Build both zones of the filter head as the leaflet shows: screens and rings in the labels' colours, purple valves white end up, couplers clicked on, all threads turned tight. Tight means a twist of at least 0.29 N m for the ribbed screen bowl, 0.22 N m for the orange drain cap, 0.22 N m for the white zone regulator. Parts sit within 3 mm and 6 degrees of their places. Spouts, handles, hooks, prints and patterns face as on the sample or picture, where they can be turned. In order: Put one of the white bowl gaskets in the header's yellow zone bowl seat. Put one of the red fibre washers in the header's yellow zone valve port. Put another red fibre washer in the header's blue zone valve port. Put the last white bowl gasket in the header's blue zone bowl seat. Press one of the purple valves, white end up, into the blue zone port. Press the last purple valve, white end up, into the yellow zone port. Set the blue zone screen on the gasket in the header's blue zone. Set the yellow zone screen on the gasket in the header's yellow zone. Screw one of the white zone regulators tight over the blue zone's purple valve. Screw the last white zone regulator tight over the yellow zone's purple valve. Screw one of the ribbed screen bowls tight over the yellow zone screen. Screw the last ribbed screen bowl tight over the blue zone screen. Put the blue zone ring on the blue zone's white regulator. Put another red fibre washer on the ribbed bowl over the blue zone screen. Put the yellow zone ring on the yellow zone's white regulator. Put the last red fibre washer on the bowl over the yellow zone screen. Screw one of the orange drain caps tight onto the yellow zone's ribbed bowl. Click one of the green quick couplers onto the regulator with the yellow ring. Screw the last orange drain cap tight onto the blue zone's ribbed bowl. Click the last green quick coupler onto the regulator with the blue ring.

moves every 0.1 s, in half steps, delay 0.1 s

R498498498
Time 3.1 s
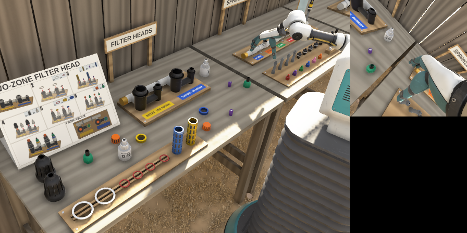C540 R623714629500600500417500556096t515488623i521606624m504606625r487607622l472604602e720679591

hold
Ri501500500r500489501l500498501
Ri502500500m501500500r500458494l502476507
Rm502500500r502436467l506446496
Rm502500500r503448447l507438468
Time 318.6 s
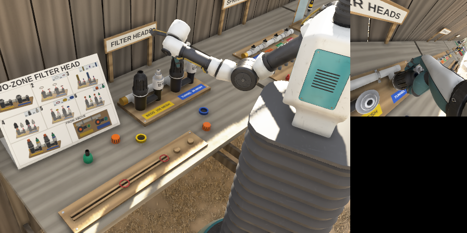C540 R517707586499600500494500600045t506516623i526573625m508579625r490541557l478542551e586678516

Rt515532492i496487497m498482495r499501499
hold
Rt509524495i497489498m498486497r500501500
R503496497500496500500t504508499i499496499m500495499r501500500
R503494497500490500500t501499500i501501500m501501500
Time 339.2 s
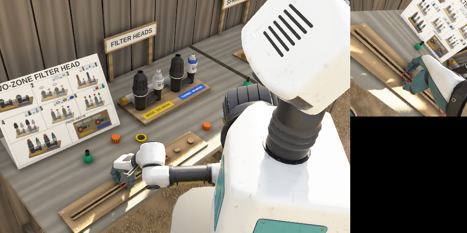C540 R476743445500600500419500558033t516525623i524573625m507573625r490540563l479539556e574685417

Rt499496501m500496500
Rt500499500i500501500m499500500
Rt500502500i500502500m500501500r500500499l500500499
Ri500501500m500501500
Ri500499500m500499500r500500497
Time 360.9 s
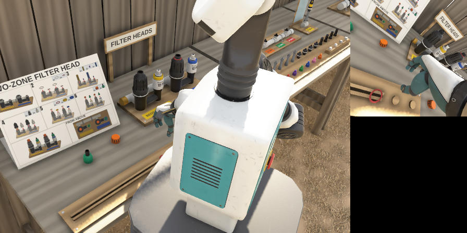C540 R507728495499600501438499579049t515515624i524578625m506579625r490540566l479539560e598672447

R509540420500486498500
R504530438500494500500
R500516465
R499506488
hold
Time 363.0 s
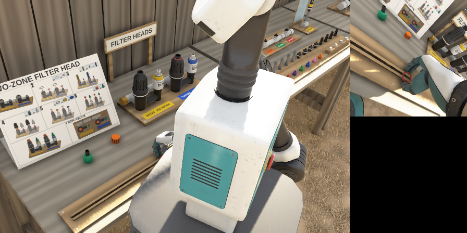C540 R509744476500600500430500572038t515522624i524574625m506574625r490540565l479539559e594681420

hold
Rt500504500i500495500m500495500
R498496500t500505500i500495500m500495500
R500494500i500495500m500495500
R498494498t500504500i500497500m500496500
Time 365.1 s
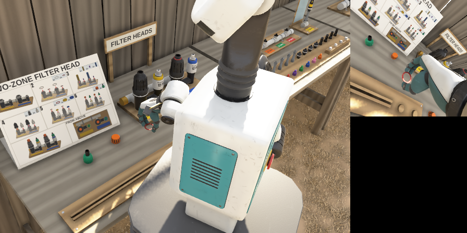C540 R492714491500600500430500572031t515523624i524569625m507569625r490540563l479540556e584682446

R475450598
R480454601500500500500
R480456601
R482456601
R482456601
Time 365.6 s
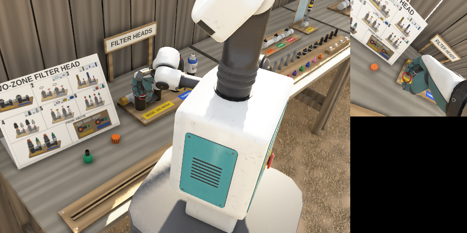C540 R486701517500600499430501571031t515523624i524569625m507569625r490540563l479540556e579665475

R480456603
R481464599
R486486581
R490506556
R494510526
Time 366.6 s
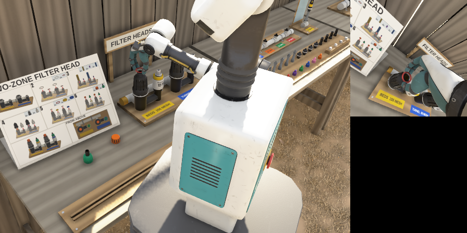C540 R480694547500600500430500571031t515523624i524569625m507569625r490540563l479540556e561662483

R500502500
R500508502
R501508504
R501506504
R500504502
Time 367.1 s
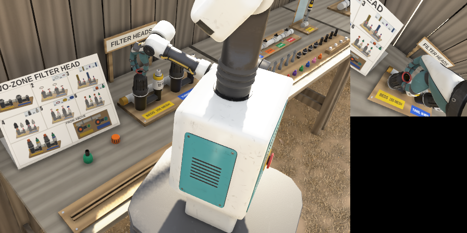C540 R481696548500600500430500571031t515523624i524569625m507569625r490540563l479540556e561663482

R500502500
R500500500
R500502498
R499504496
R499506496
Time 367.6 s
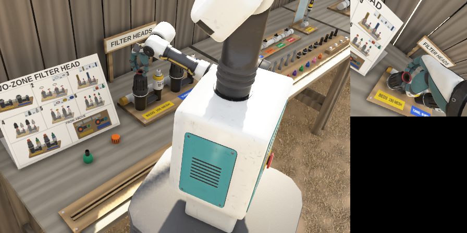C540 R481698549500600500430500571031t515523624i524569625m507569625r490540563l479540556e560664482

R500506498t501504500m500499500
hold
hold
hold
hold
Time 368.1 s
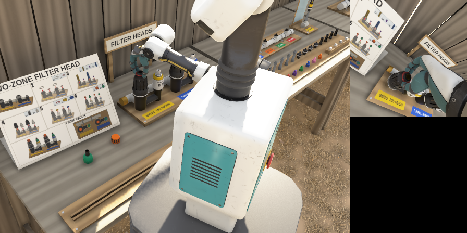C540 R481699549500600500430500571031t515523624i524569625m507570625r490540563l479540556e559664481

hold
R501496496
R503494495
hold
hold
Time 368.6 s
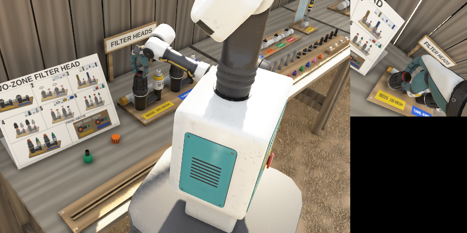C540 R481699549500600500430500572031t515523624i524569625m507570625r490540563l479540556e560664482

hold
Rt500502500i500499500m500499500
Rt500499500i500499500m500499500
R500494498t500498500i500502500m500502500
Rt500496500i500504500m500504500
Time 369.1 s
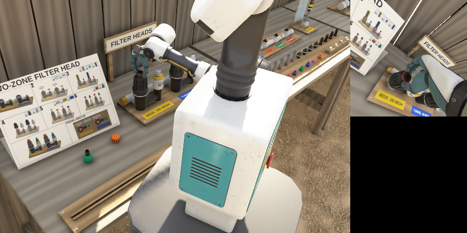C540 R481699549500600500430500571032t515523625i524569625m507570626r490540563l479540556e560664482

Rt500496500i500505500m500505500
Rr500500501l500500501
Rr500500502l500500502
hold
R499494494t500497500i500504500m500503500r500500502
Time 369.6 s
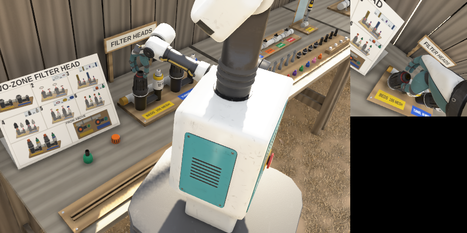C540 R481699549500600500430500571042t515519625i524575625m507575626r490540564l479540558e560664482

R494478481500498500500l500499501
R487466462500496500500t500497500
R476490438500494500500
R467528417500492500500
R463548408500490500500
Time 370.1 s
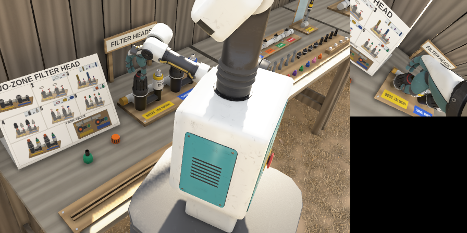C540 R477697539500600500428500569048t515515625i524578625m507578626r490540566l479539559e561665481

R464552412500490500500
R464558412500490500500
R466562415500490498500
R468568421500490500500
R471576427500490500500
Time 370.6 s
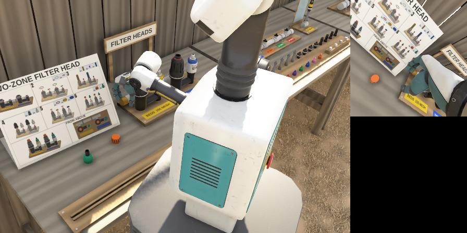C540 R468712516500600500422500562048t515515625i524578625m507578626r490540566l479539559e554682462

R475584434500490500500
R477588444500490500500
R482576457500492500500
R486562466500494500500
R494532481
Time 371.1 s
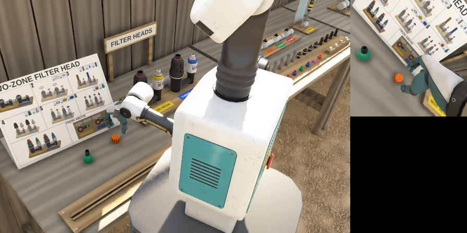C540 R461736501501600500417501555048t515515625i524578625m507578626r490540566l479539559e546691441

R498510492500498500500
hold
R500496498
R500498498t500502500m500499500
R497508497t500504499i500498500m500498499r500500499l500500499
R495520497t500501500i499500500m500499500r500500501l500500501
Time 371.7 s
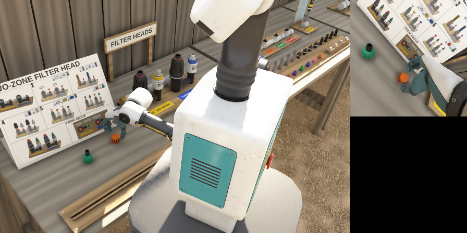C540 R461738500501600500416501554048t515516625i524578625m507578626r490540566l479539559e546691441

R497524497t500503500i500498500m500498500r500500499l500500499
R500522498t500499500i500499500m499500500r500500501l500500501
R500510498t500503500i500498500m500499500r500500499l500500499
Rt500499500r500500501l500500501
hold
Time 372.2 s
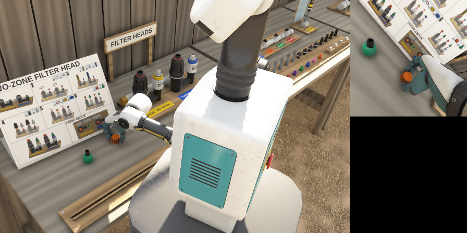C540 R461743500501600499416501554043t515518624i524576625m506576625r490540566l478539559e545691439

Rt500499500
R500498500t500505500i500495500m500495500
Rt500505500
R498500502i500495500m500495500
Rt500504500i500495500m500495500
Rt500504500i500495500m500495500
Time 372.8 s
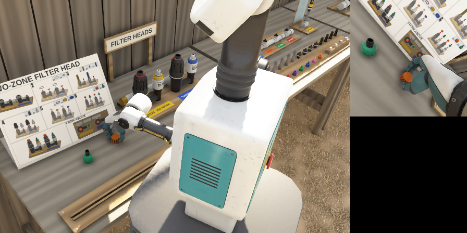C540 R461744500501600499416501554034t515522624i524571625m507571625r490540566l478539560e545691440

Rt500504500i500495500m500494500
Rt500505499i500498499m500498499
Rt501516496i499494498m499494497r500500498l501500498
Rt502526492i499490497m499490495r500500497
Rt502527491i498488497m499488495l501500497
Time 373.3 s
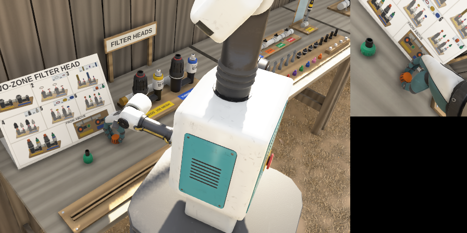C540 R461744500501600500416501554029t515524624i524568625m506568625r490540566l479539559e544691440

Rt502526491i498486496m500486495r500500497l501500497
R500492498r500500497
R502464502500492500500t502525492l500500498
R504434509500484500500r500500497l500500498
R509412521500470500500
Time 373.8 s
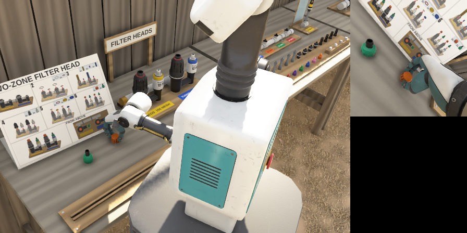C540 R461741500501600499415501552026t516526624i524567625m506568625r491540561l479539555e545691441

R513404530500458500500r499500497l500501498
R518402541500454500500
R519406549500454500500
R523412556500452500500t501526491r500501499l500501498
R526418562498452500500
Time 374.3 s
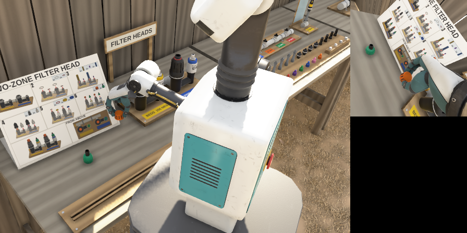C540 R465715511501600501401500515026t516526624i524567625m506567625r490540558l479540553e555677469

R530428571498452500500
R532434577500454500500r500501499l500501499
R532438579500454500500
R534440576500454500500
R531446573500458500500r500502499
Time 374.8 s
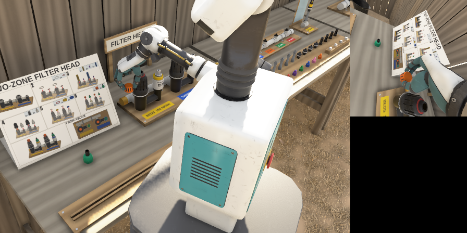C540 R473699529501600501403501476026t515526624i524567625m506568625r490541557l478542551e553661485

R527452566500462500500
R525466554500468500500
R520486543500474500500
R515504529500480498500
R509504510
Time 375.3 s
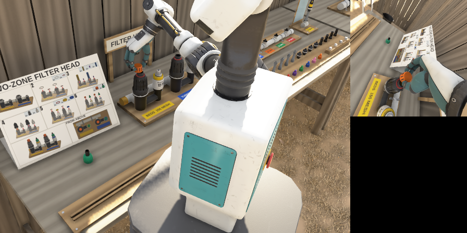C540 R480690548499600499417499445026t515526624i524567625m506568625r490543556l478542551e529643492

R503500497502496500500
R505498495
hold
hold
hold
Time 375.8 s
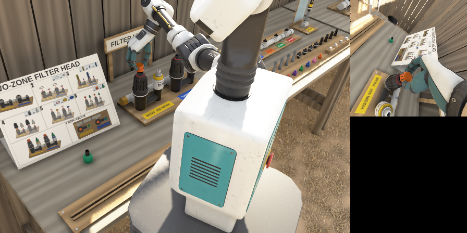C540 R480691549500600500419500442026t515526624i524567625m506568625r490543556l478542551e528642493

R503496493
R502496491
hold
hold
hold
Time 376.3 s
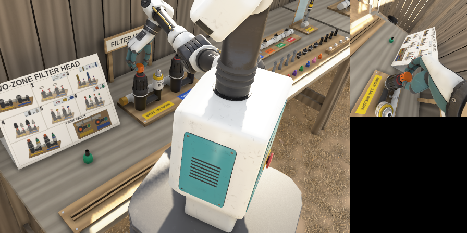C540 R480691549500600500419500442026t515526624i524567625m506568625r490543556l478542551e529642492

R505500497
R508506498
R505508497
R503508495
R501508494
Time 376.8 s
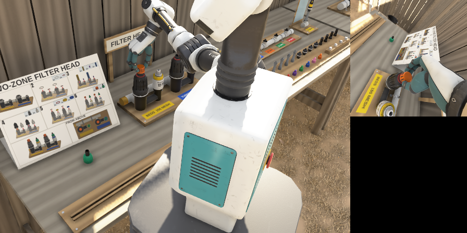C540 R481693549500600500418500442026t515526624i524567625m506568625r490543556l478542551e528642492

R503508493
R503504493
hold
hold
R502500498502520498500
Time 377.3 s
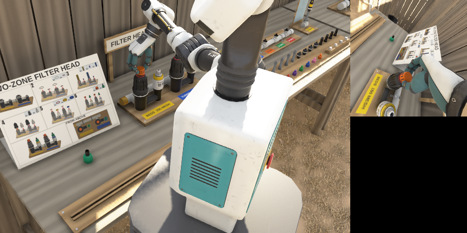C540 R481695549500600500419500442026t515526624i524567625m506568625r490543556l478542551e527641492

R502500498502540498500
R503498497502556500500
R503500497500566500500
R503500497500572500500
R503500497500578500500
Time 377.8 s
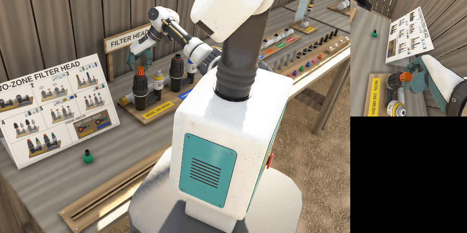C540 R481695549501600500402501482026t515526624i524567625m506568625r490543556l478542551e546652491

R503500497500582500500
R503500497500582500500
R503500497500584500500
R503500497500586500500
R503500497500594498500
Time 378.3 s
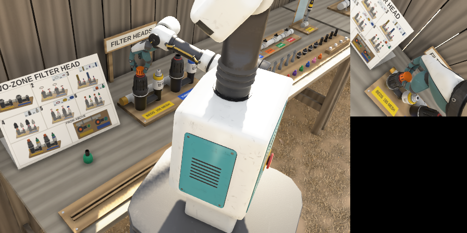C540 R481695549500600499415500553026t515526624i524567625m506568625r490543556l478542551e563657486

R503500497500600498500
R503500497502604498500
R505500497502606498500
R505500497500606498500
R505500497500604498500
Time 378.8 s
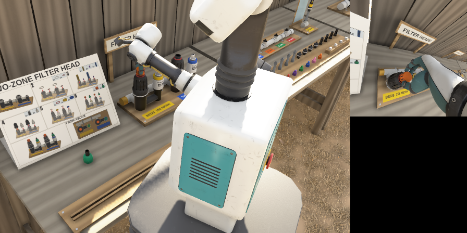C540 R481695549499600500490500600026t516526624i524567625m506567625r490543556l478542551e546671476

R505500497500604498500
R505500495500602498500
R505498495500604498500
R505498495500600498500
R505498495500580498500
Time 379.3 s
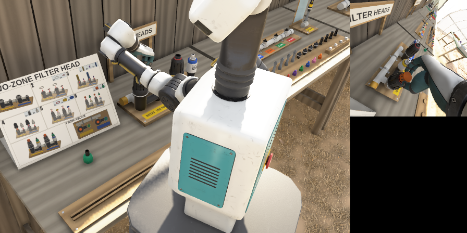C540 R481695549499600500580501560026t516526624i524567625m506567625r490543556l478542551e512662472

R505498495500562498500
R505498495500554500500t500526491m500488495
R505498493500550500500
R505498493498530500500
hold
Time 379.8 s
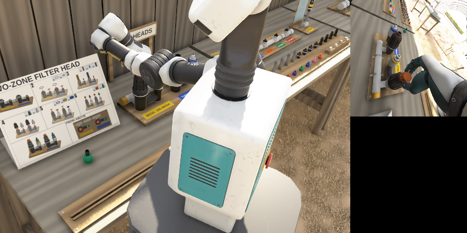C540 R481695549499600501598501519026t515525624i524566625m507567625r490543556l478542551e501647475

R505498493500502500500
hold
hold
R503496495500500500500
hold
hold
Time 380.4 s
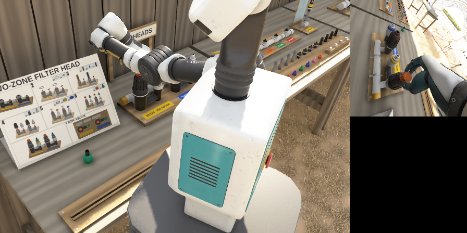C540 R481695549499600500598501517026t515525624i524566625m507567625r490543556l478542551e500644476

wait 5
R503496495500498500500t501526492m499489496
R503496493500490500500t500513497i499494498m500495498
R505498493500478500500t500499500i500501500m501500500
R505498493500460500500t500497500i500502500m500502500
R503498495500442498500t499496500i500504500m500504500
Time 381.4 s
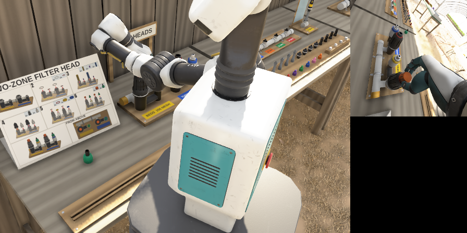C540 R481695549499600500596501528029t517523624i524567625m507567625r490543556l478542551e502649475

R503498495500432498500t499496500i500506500m500506500r500498502l500499502
R502496498500418500500t499497500m500505500r500499504l500499503
R502496498500404500500t499499500r500497505l501498506
R502496498500396500500r500499506l500499504
R502496498500394500500
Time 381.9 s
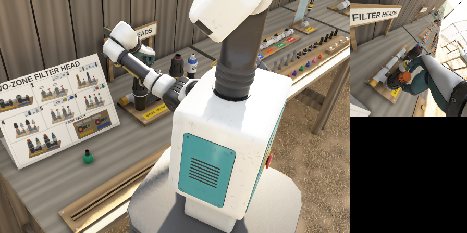C540 R481696549501600500551500586039t515519624i524574625m507573625r490540560l478540555e520668471

R500494498500394500500i499500500r500500504l500500502
R500494498500396500500
R500494498500394502500r500500502
R500496498498394502500l501499502
R500496498498402502500l500500501
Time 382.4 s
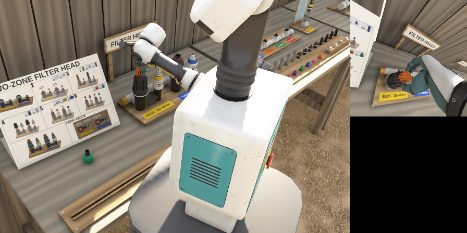C540 R481695549501600501449500586039t515520624i523574625m507574625r490540565l478539558e556667480

R500494498498406502500l500500501
R500494498498412502500l500500501
R498494500498418502500
R498494502498420500500
R500496500500420500500
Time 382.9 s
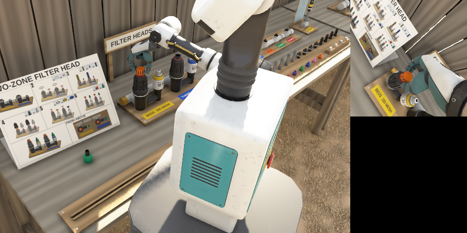C540 R481695549500600500404500529039t515520624i523574625m507574625r490540566l478539560e562656487

R500496498500418500500
R500496498500426500500
R499494496500440502500
R501496496500450500500
R502496498500456500500
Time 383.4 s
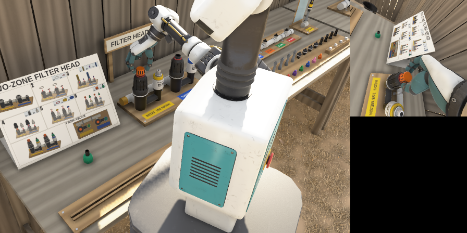C540 R481695549499600500406500465039t515520624i523574625m507574625r490540566l478539560e544651491

R501494496500458500500
R501494494502468500500
R500494492502484500500
R505496493
hold
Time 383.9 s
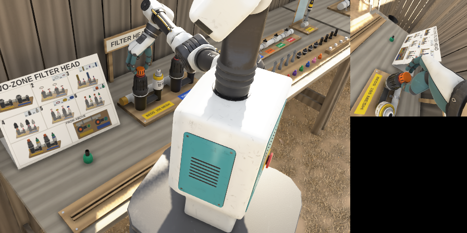C540 R480695549499600500419500441039t515520624i523574625m507574625r490540566l478539560e527642492

Rt500501500m499499500
R503496495500504500500t500505500i500496500m499496500
R505496495500508500500
R506496492500512500500t500505500i500496500m500496500
R506496492500514500500t500504500i500496500m500496500
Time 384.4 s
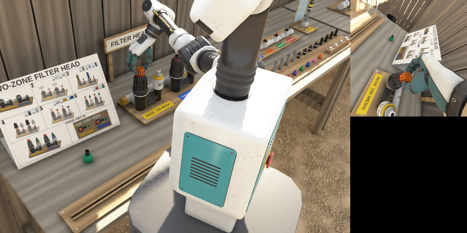C540 R481695549500600500417500444032t515523624i523570625m506570625r490540566l478539560e529643492

R505496495500528500500t500504500i500496500m500501500
R503496497502548500500t500499500i500496500
R503496497502560500500t501507499i500499500m500496499
R503496497500566500500t502516496i499494498m500489497r500500497l501500498
R502496500500574500500t503526491i498489496m500485495
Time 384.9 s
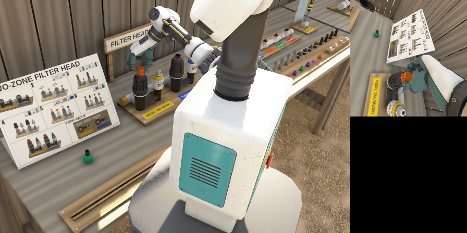C540 R482695549500600501402501479029t515526624i524568626m506572626r490540566l478539560e546652491

R502496500500580502500i498487496l501500497
R502496500500582502500t502524491i498486496m499484494r500500497l501500497
R502496500500582500500t501523492
R502496500502584500500r500500497l500500498
R502496502502590500500r500500497l500500498
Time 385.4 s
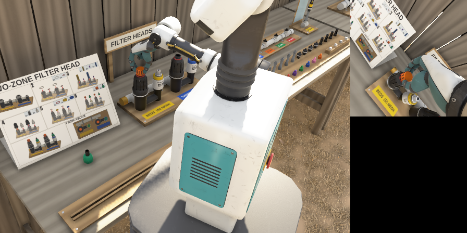C540 R481695548500600499413500549026t516529624i524568625m506571625r491540561l480539555e564656487

R502496502502598500500
R504496501502602498500m500484495r499501497l500501498
R505496503502606498500
R507496503502606498500
R508496500500608498500t499525491m500486495r500501499l500501499
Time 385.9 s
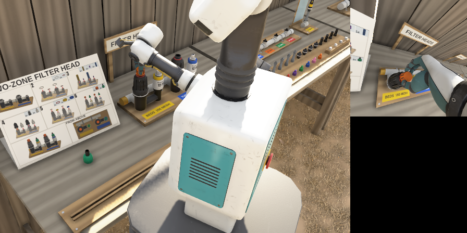C540 R481695549499600500485500599026t517528624i524568625m506569625r490541557l479540553e548671476

R508496500499608496500
R508496498499608496500
R508496498501604496500t497526491i498488497r500501499l500501499
R509496496501596496500
R509496496500580498500
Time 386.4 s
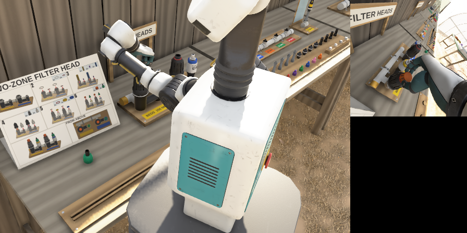C540 R480695549499600500572501569026t517527624i524566625m506568625r490542556l478542551e517666471

R509496494500562498500
R509496494500550498500
R509496494500548498500
R508496492498540498500i499491497m500488496r500501500
R508496492498522498500
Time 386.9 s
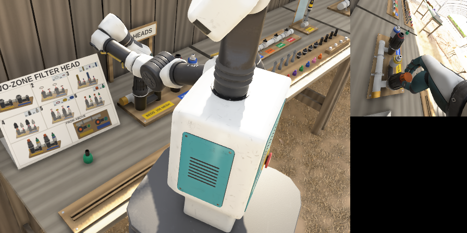C540 R481695550499600500597500523026t515526624i524566625m506568625r490542556l478542551e502649475

hold
R508496492500502498500
hold
hold
R505494493500500500500
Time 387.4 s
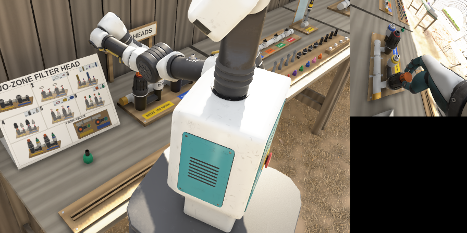C540 R481695550500600500599500517026t514526624i525566625m506569625r490543556l478542551e499642476

hold
hold
hold
R503494493500500500500
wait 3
R503496493500500500500
hold
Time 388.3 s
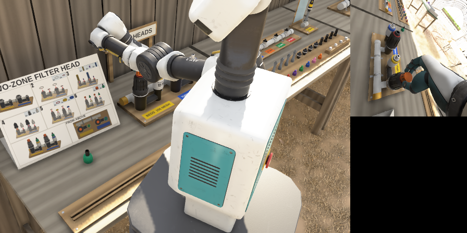C540 R481695550499600501599501516026t514527624i525566625m506569625r490543556l478542551e499642476

hold
hold
R506496492498488498500t501524492i498492498
R508496492498476498500t500511497i499496499m500494498
R508496492498460498500t499500500i500501500m500501500
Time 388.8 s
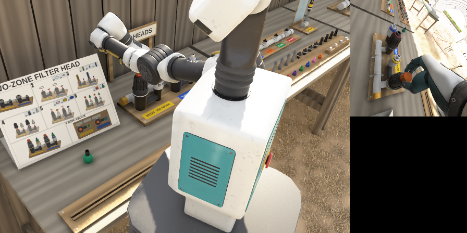C540 R481695550500600500598500522026t515526624i524566625m506569625r490543556l478542551e500644476

R508496492500446498500t499498500i500502500m500503500
R506496492500438498500t498496500i500504500m500505500
R505496493500426500500t498496499i500506500r500499502l500499501
R503498497500412500500t498497499m500502500r500498506l501498505
R502498498500402500500t500498500r500499505l500499503
